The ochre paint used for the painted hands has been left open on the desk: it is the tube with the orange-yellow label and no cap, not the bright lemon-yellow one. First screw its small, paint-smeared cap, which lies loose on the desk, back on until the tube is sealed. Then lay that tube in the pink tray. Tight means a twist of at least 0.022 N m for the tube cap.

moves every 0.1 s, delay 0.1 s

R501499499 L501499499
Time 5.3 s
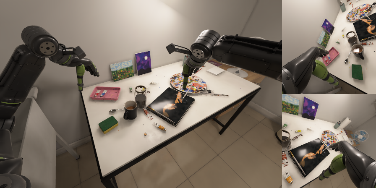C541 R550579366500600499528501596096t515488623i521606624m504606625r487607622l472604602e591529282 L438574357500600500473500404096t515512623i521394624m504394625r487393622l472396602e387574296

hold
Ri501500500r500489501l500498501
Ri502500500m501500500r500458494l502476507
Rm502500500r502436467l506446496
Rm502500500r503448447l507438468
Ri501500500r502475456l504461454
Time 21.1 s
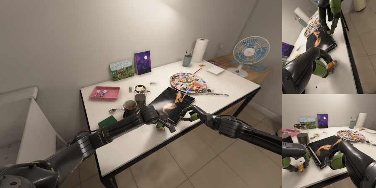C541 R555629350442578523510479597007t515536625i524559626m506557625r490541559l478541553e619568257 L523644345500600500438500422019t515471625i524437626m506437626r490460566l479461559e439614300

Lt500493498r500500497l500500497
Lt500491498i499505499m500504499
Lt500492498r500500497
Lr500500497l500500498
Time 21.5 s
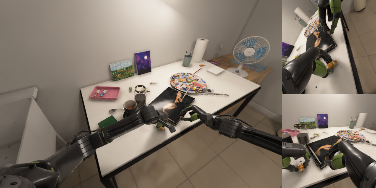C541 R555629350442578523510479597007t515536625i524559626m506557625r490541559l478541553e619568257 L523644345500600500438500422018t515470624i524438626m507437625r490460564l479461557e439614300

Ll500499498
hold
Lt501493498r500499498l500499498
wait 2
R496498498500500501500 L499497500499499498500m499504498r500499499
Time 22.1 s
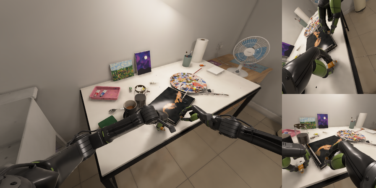C541 R555629350442578523510479597007t515536625i524559626m506557625r490541559l478541553e619568257 L523644345500600500438500422018t515471624i524438626m507437626r490460560l478460554e439614300

R493497496501501502500 L498494501497497495500
R490496493501501503500 L498492503494495491500
R489495492501501504500 L497492504493494488500
R487493492501501505500 L496492505492494487500
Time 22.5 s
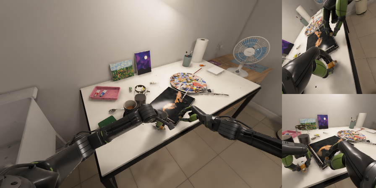C541 R553628349440576524512478597007t515536625i524559626m506557625r490541559l478541553e620571256 L523643345508600496441501419018t515471624i524438626m506438625r490459559l478460553e438614300

R486494491501501505500 L496492505492494486500
R484494491502501506500 L496493505492493486500
R484495491502502506500 L495494504491493486500
R484497492502502505500 L494494504491494486500
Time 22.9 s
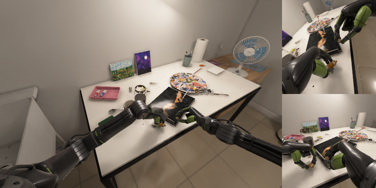C541 R547626346435571527515478596007t515536625i524559626m506557625r490541559l478541553e620577252 L523640347528595486449502414018t515471624i524438626m506438625r490459559l478460553e434616296

R484499494501501504500 L494495505492494486500
R486501498501500503500 L495497504493494488500
R488503500 L496498503494495490500
R491505501 L497498502496497493500
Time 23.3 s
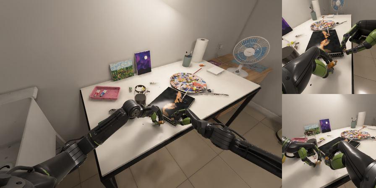C541 R541625344431566529518477596007t515536625i524559626m506557625r490541559l478541553e618585250 L522637349548585479458501409018t515471624i524438626m506438625r490459559l478460553e431619293

R492505502 L497498501498498496500
R494504502 L498500500499499498500
R495504501
R497502500
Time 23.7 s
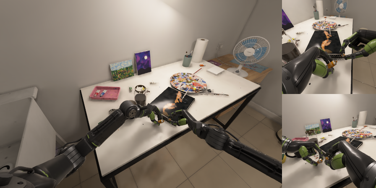C541 R537628345431566529518477596007t515536625i524559626m506557625r490541559l478541553e616588251 L521637350555580477461500408018t515471624i524438626m506438625r490459559l478460553e430619291

hold
hold
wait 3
R501499499 L501498499
Lm500502499
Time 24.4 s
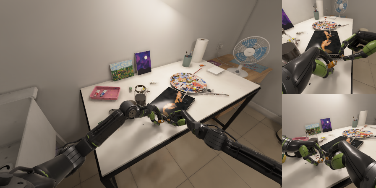C541 R537628345431566529518477596007t515536625i524559626m506557625r490541559l478541553e615589252 L521637350555580477461500408018t515471624i524438626m506438625r490459559l478460553e430620291

hold
hold
R499499499
R497500499500501499500
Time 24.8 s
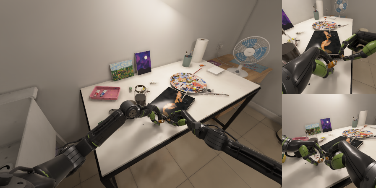C541 R537628345431566529518477596007t515536625i524559626m506557625r490541559l478541553e615589251 L521637350555580477461500408018t515471624i524438626m506437625r490459559l478460553e430620291

R495500499
R494500500
R494501500
R495501499
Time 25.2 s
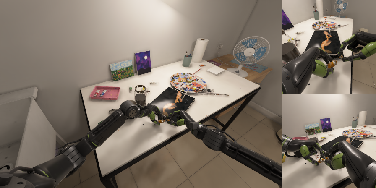C541 R536629345432567530518477595007t515536625i524559626m506557625r490541559l478541553e614590252 L521637350555580477461500408018t515471624i524438626m506437625r490459559l478460553e430620291

R495501499
R495501499
R496501499
R496501500
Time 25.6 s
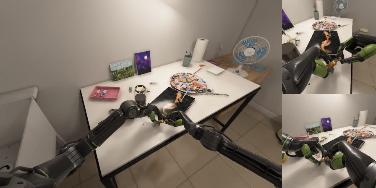C541 R534630345432567529518477595007t515536625i524559626m506557625r490541559l478541553e613592253 L521637350555580477461500408018t515471624i524438626m506437625r490459559l478460553e430620291

R496501500 Lt500493498
R497501500
R498500500
R498499500
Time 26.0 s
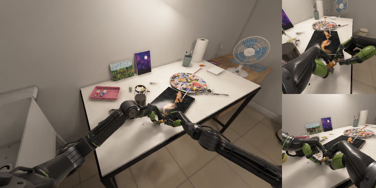C541 R532631345432567529518477595007t515536625i524559626m506557625r490541559l478541553e612593253 L521637350555580477461500408018t515471624i524438626m506437625r490459559l478460553e430620291

R498499500
R499499500
R500499501
R501500500
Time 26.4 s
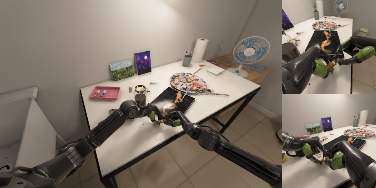C541 R532631345432567529518477595007t515536625i524559626m506557625r490541559l478541553e612593253 L521637350555580477461500408018t514471624i524438626m506437625r490459559l478460553e430620291

hold
R501501499
R500501498e501498501
R499500497
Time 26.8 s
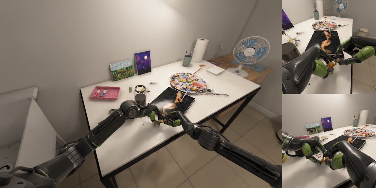C541 R532631346431567529518477595007t515536625i524559626m506557625r490541559l478541553e612593253 L521637350555580477461500408018t515471624i524438626m506437625r490459559l478460553e430620291

hold
R498498499
R497498499
R497497500
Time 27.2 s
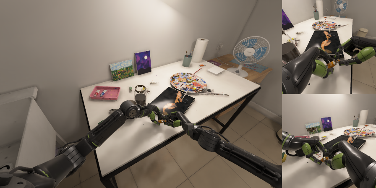C541 R532631345432567530519477595007t515536625i524559626m506557625r490541559l478541553e612593253 L521637350555580477461500408018t514471624i524438626m506437625r490459559l478460553e430620291

hold
R500499500
R500501500
hold
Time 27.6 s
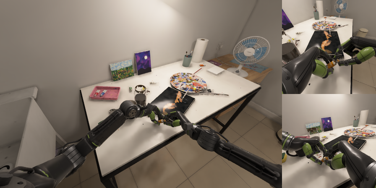C541 R532631345432567530518477595007t515536625i524559626m506557625r490541559l478541553e612593254 L521637350555580477461500408018t514471624i524439626m506437625r490459559l478460553e430619291

R499500500
hold
R499500500
hold
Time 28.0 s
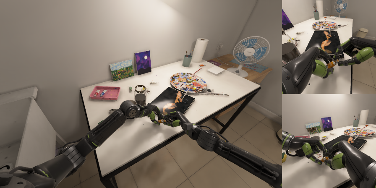C541 R531631345432567530518477595007t515536625i524559626m506557625r490541559l478541553e611593254 L521637350555580477461500408018t514471624i524438626m506437625r490459559l478460553e430619291

Lt502493499i499505498
R499499499
hold
R499499500494506503500
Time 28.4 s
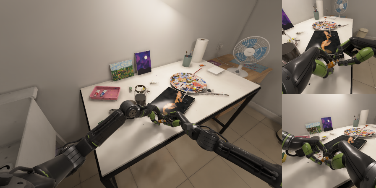C541 R531632346432567530518477595007t515536625i524559626m506557625r490541559l478541553e611593254 L521637350555580477461500408018t515471624i523438626m506437625r490459559l478460553e430619291

R499498500480519509500
R498497500468531514500
R498498500463536516500e484497525
R498499500462536516500
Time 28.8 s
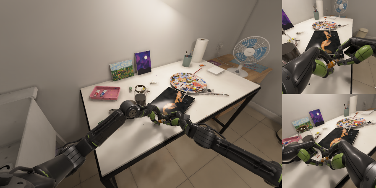C541 R531631346431566530544505590007t515536625i524559626m506557625r490541559l478541553e609594257 L521637350555580477461500408018t515471624i523438626m506437625r490459559l478460553e430619291

R498498500462536516500
R498498500461537517500
R498498500461537517500e472495529
R499499500461536516500
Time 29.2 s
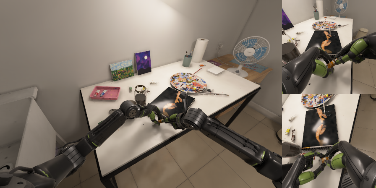C541 R531631346431566530572558538007t514536625i524559626m506557625r490541559l478541553e600593269 L521637350555580477461500408018t516471624i523438626m506437625r490459559l478460553e430619291

R499499500462536516500
R499499500462537517500
R499499500462537517500 Lt500493499
R499499500467531514500t501504499i500497499m500499500
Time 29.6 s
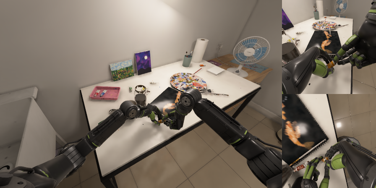C541 R531631346431566530556574463007t514536625i524559626m506557625r490541559l478541553e588592278 L521637350555580477461500408018t516471624i523438626m506437625r490459559l478460553e430620291

R499499500482516508500t500501500i500499500m500499500
R499499500494505503500t500498500i500502500m500502500
R500499499t500496500i500504500m500504500
Rt500493500i500507500m500507500r500500501l500500501
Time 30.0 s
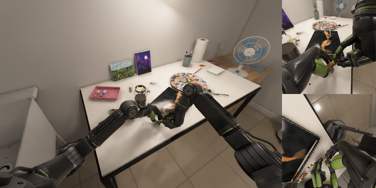C541 R531631346431567529531563429008t514535625i524560626m506558625r490541559l478541553e582591281 L521637350555580477461500408018t515471625i523438626m506437625r490459559l478460553e430620290

Rt501494500m500508500r500500502l500500502
Ri500503500m500504500
Ri500500499r500500502
Rr500500502l500500502
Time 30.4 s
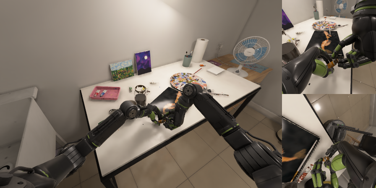C541 R531631346431567529531563429022t515529625i524566626m506566625r490541561l478540555e582592281 L521637350555580477461500408018t515471625i523438625m506437625r490459559l478460553e430620290

hold
Rr500500502
Rr500500502l500500502
hold
R500499499506495497500r500500502
R500499499520481491500r500499502l501499502e514498494
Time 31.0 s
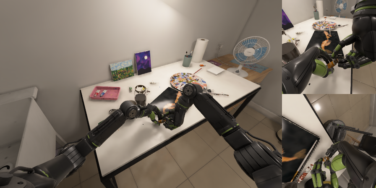C541 R531631346431567529531563429022t515529625i524565625m506565625r490541564l478540558e582592281 L521637350555580477461500408018t515471625i523438625m506437625r490459559l478460553e430620290

R500499498532469486500
R500498498537465484500l501499501
R500499498537464484500
R500499498537464484500 L500499499
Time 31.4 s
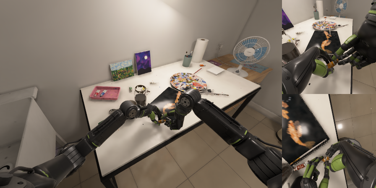C541 R531631346432567530566574485022t515529625i524565625m506565625r490540566l479539560e590592277 L521637350555580477461500408018t515471625i523438625m506437625r490459559l478460553e430620291

R500499498537464484500e527501477
R500499498537465484500
R501499498537465484500
R501500498537464484500e523502472
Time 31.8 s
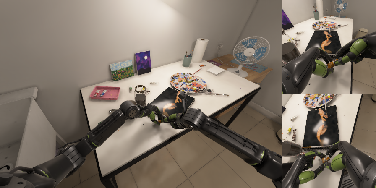C541 R531632346432567529568545558022t515529625i524565625m506565625r490540566l479539560e601593267 L521637350555580477461500408018t515471625i523438625m506437625r490459559l478460553e430620291

R501500499537464484500
R501500499538464485500
R501500499538465485500
R502501500537465485500
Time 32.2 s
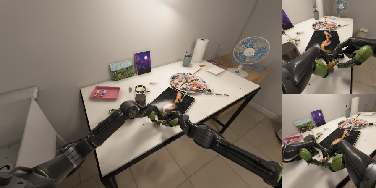C541 R531632346431567529528488595022t515529625i524565625m506565625r490540566l479539560e610594256 L521637350555580477461500408018t515471625i523438625m506437625r490459559l478460553e430620291

R502501500537465484500 Lt500492498i500504499m500502500
R502500500537465484500
R501500501537465485500e488510509
R501500501537464485500
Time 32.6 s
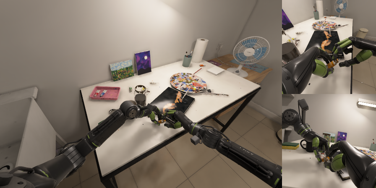C541 R531632346432567530472439574022t515529625i524565625m506565625r490540566l479539560e610595254 L521637350555580477461500408018t515470625i524438626m506437626r490459559l478460553e430620291

R500500500536464484500
R500498500536464484500
R499498500531469487500
R499497499517483493500
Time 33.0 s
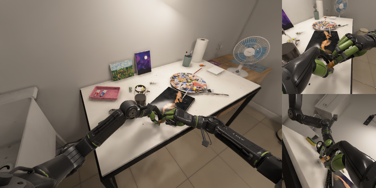C541 R532632346432567530432427509022t515529625i524565625m506565625r490540566l479539560e602596264 L521637350555580477461500408018t515470625i524438626m506437626r490459559l478460553e430620291

hold
R500498499500499500500
Rt500506500i500496500m500495500
hold
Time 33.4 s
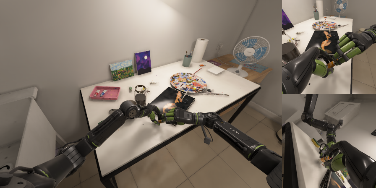C541 R531632346431566530430429496022t515529625i524565625m506565625r490540566l479539560e599594268 L521637350555580477461500408018t514470625i524438626m506437626r490459559l478460553e430620291

Ri500496500
Rt500505500i500496500m500495500
Rt500505500i500496500m500495500 L500499499
Rt500505500i500496500
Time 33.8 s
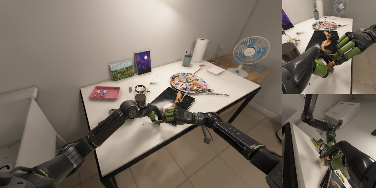C541 R531632346431566529430429496009t515535625i524560625m506559625r490540566l479539560e599594268 L521637350555580477461500408018t514470625i524438626m506437626r490459559l478460553e430620291

Rt500502499i499500500m500499500
Rt500506498i499498499m500498499r500500499l500500499
R499499499494506502500t500507497r500500497l500500497
R499499499480519508500t500508498i500496499m500497499
R499499498469531514500t501507498r500500497
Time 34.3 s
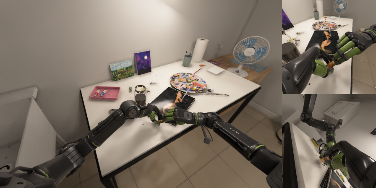C541 R531632346432567529430428501007t515536625i524560625m506557625r490540565l479539559e599595267 L521637350555580477461500408018t514470625i524438626m506437626r490459559l478460553e430620291

R500499498465535516500r500500497l501500498 Lt502493498m500503499
R499498498463536517500i499497499l501501498
R499498499463536516500
R498498499463536516500r500501498l500501498
